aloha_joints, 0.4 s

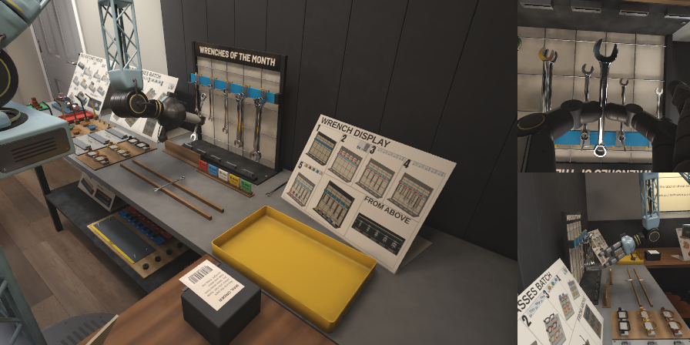R joints -12 47 -17 145 2 -77 -76, 657 -54 1045, 92 -10 -39, 11 99 0, 1, tips 0 -14 158, 30 94 176, 0 10 160, -30 96 176. Torso joints 653. Camera -171 -827 1437, 75 46 -48, 53 -84 3
[-0.216, 0.822, -0.292, 2.533, 0.032, -1.350, -1.329, 0.01, 0.000, -0.014, 0.158, 0.030, 0.094, 0.176, 0.000, 0.010, 0.160, -0.030, 0.096, 0.176, 0.653]

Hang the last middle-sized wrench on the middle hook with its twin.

[-0.140, 1.048, -0.286, 2.419, 0.068, -1.768, -1.302, 0.00, 0.000, -0.009, 0.155, 0.030, 0.094, 0.176, 0.000, 0.002, 0.156, -0.030, 0.095, 0.176, 0.653]
